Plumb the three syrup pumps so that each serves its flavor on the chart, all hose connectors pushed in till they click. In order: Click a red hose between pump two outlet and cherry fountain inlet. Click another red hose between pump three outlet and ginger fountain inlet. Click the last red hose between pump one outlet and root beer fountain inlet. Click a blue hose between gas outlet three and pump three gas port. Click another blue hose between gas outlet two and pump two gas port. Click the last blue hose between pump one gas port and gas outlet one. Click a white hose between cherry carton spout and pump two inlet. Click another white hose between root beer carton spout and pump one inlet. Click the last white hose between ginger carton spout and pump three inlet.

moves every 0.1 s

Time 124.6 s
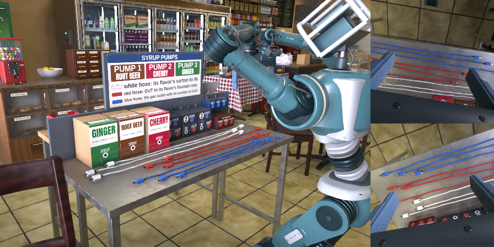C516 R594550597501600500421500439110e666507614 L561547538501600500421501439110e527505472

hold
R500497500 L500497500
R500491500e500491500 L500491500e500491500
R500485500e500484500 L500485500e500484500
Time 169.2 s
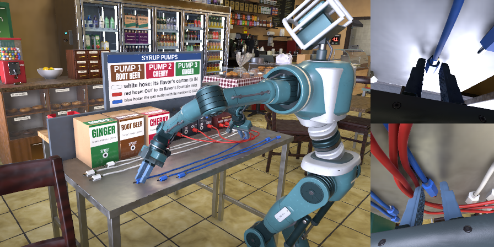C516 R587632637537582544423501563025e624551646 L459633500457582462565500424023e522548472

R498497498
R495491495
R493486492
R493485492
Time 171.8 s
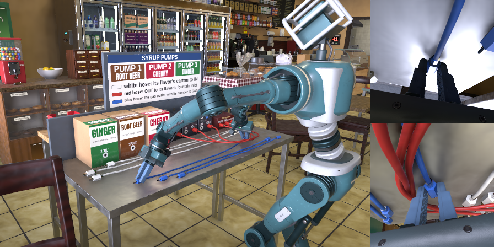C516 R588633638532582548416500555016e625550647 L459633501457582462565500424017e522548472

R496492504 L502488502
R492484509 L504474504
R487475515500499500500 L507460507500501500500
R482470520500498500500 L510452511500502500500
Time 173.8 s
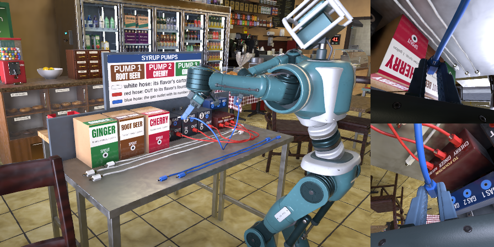C516 R579591672494582557400500490016e650523658 L501589576443582504492499400017e514534500

R502493515500487500500 L527499550501515500500
R501494516500488500500 L527499550501514500500
R501495516500488500500 L527500550500514500500
R500497516500488500500 L527499550500514500500
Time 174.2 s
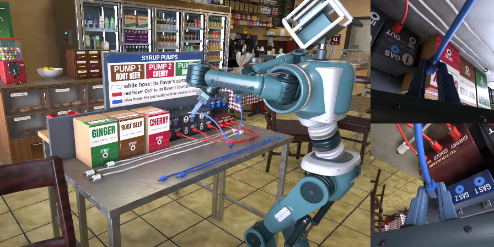C516 R579589678485582555403500474016e659522660 L511589595445582515473499404017e514533519

R499498517500489500500 L528499549501514500500
R498499518500489500500 L528500549501514499500
R497499518500489500500 L528500549500513499500
R496501518500489500500 L528502549500513500500
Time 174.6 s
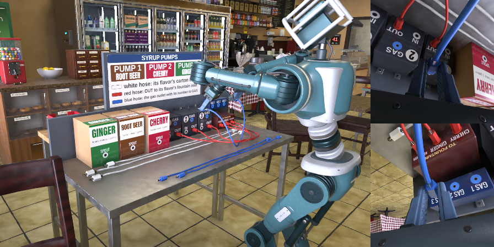C516 R578588687475582551410500456016e664524662 L525589620450583527452499412017e518533537

R496502519500489500500 L527505549501513500500
R496504519500490500500 L526508549501512500500
R496507520500490500500 L525511549501512500500
R496511520500490500500 L524518548500512500500
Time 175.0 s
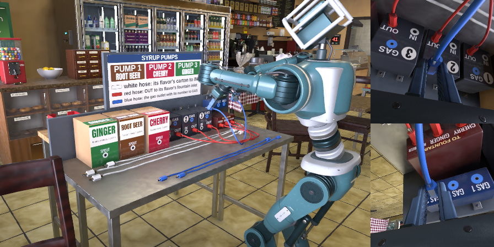C516 R576590694468582547417500444016e667527663 L534592638455582535439500421017e526536553

R495514520500491500500 L522524545500511500500
R495518519500492500500 L518530541501509500500
R495521517500494500500 L513536536501507500500
R496520514500496500500 L509535527501505500500
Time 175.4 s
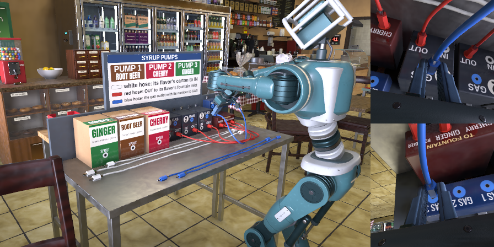C516 R574599703463583542425500434016e666532664 L543607658461583540428500431017e537544567

R498515509500497500500 L505526516501503500500
R499509504 L501515508
L499506502
L499502500500500500500
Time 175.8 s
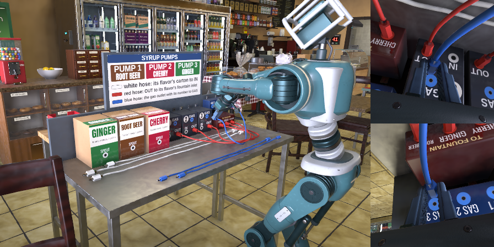C516 R573602705462582542426500433016e664535664 L544612661461582542426500432017e541549570

R500500500
hold
hold
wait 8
R499498504 L496498502
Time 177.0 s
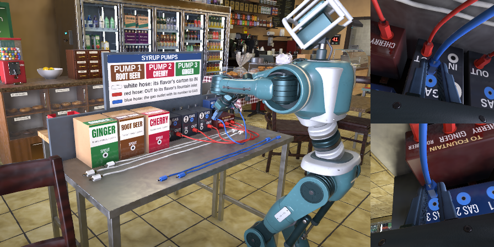C516 R573602705462583542426500433016e664535664 L544612661461582542426500432017e541549570

R497496508500499500500 L491497503500501500500
R496496509 L489497505
R496497509 L490498506
R496499508e492499499 L493499506
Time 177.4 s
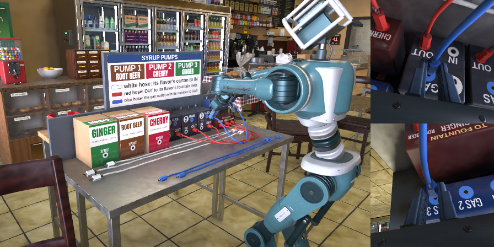C516 R572601709462583541427500432016e662536663 L539611663462582542426500433017e541549570

R495500506 L495500505
R494499506 L495500506
R494500506 L495500507
R496500505 L496500505
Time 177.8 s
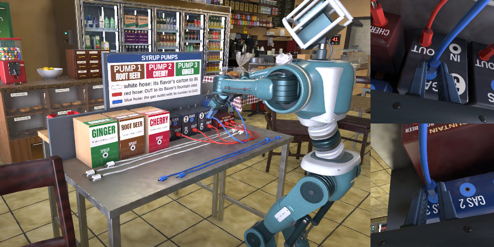C516 R570601711462583541427500432016e659536663 L537611665462583542426500433017e543549571

hold
hold
R495499506 L495499506
R492499509 L492499509
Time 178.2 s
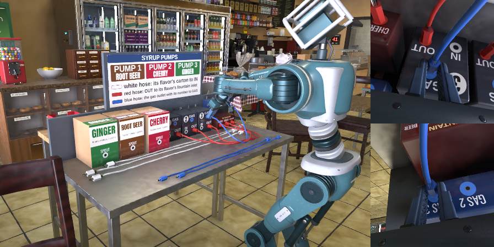C516 R569601712462583541427500432016e658537663 L536611666462583541426500433017e544550572

R491499510 L492499510
R492499510 L492499510
L492500510
L494500508
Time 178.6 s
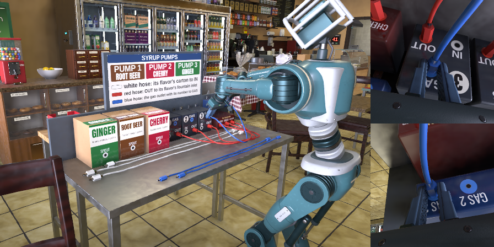C516 R568601713463584540427500432016e655538662 L535611667462583541426499433017e546550573

R497499504 L497499504
R499499501 L499499501
R501499500 L501499500
R502499499 L502499499
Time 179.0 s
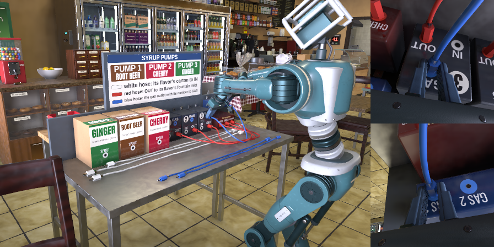C516 R568601713462583541427500432016e656537663 L535612667462582542426500433017e544550572

L502499498
hold
hold
R502499499500500500512 L502499499500500500512
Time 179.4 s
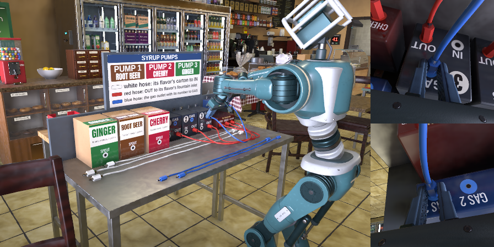C516 R568601713461582541427500432016e657537663 L535612667462582542426500433017e544550572

hold
hold
hold
R500500499 L499499499
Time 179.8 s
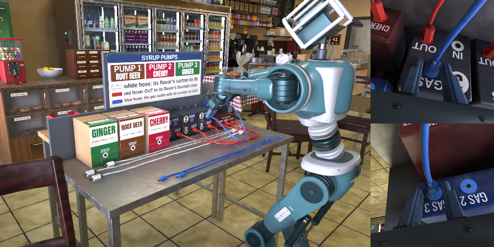C516 R568601713461582541427500432028e657537663 L536611667462582542426500433029e544550572

R502494498500501500500 L502492497500499500500
R505486495500503500500 L504484493500497500500
R510478489500506500500 L504478482500493500500
R515475483500509500500 L500476469500489500500
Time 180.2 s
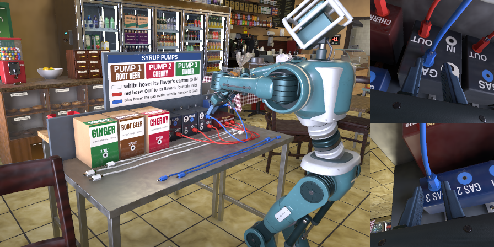C516 R571594710464582544423500437028e660533663 L537604662459582540431500428029e541545570

R518481480500513500500 L493483457499485500500
R520491477500516500500 L488493449499482500500
R523499472500517500500e511485498 L485499445499483500500
R525502469500517500500e510487498 L484500444500485500500
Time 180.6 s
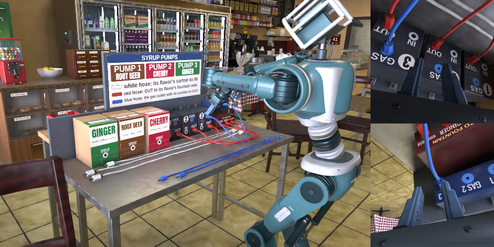C516 R581590699475582551410500456028e666526662 L533600640450582529450500414029e530540559

R525503470500517500500 L485500446500485500500
R523505473500517500500 L485502449499483499500
R520506477500517499500 L485503449499482499500
R518506479499518499500 L485503447499482500500
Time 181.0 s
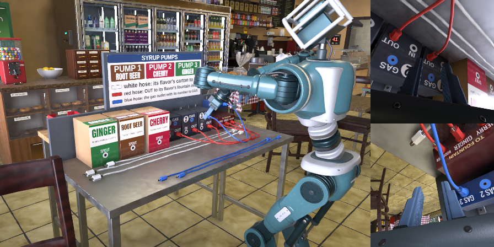C516 R591592687489582556402500481028e668524662 L526601617445582516472501404029e522539546

R518507477499518500500 L484504445499482500500
R520508475500517500500 L484504444499482500500
R522509473500517500500 L484504443499483500500
R522509473499518500500 L484503443499483500500
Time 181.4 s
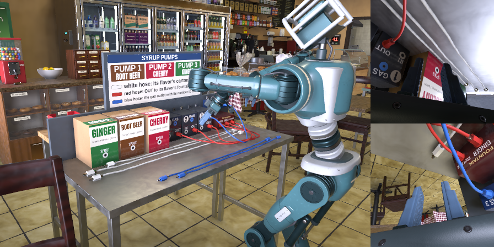C516 R598595678502582557400500504028e666524662 L521602596443582504494500400029e516539532

R522509472499518500500 L484503443499483500500
R522509472500517499500 L485504443499483500500
R522509472500517499500e491501499 L485504443500483500500
R522509472500518500500e491502499 L485504443500483500500
